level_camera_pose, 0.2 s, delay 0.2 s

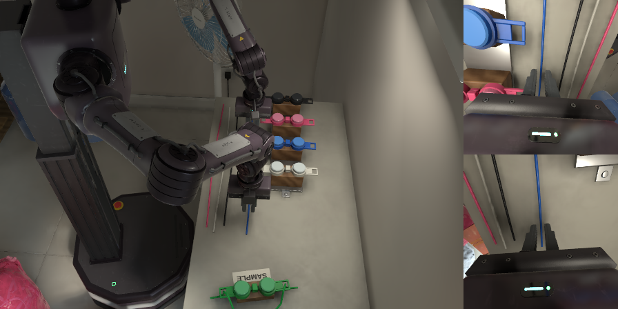R 43 1016 677, 0 100 0, 100 0 -6, 14. L 62 1004 977, -1 100 0, -100 -1 9, 14. Base. Camera 1057, 0 76 65, 100 1 0
R511754419500600500600500494014 L515751494499600500400499509014 B500500500

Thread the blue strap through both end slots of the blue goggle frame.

R511758419500600500599500490014 L515751494500600500400500509014
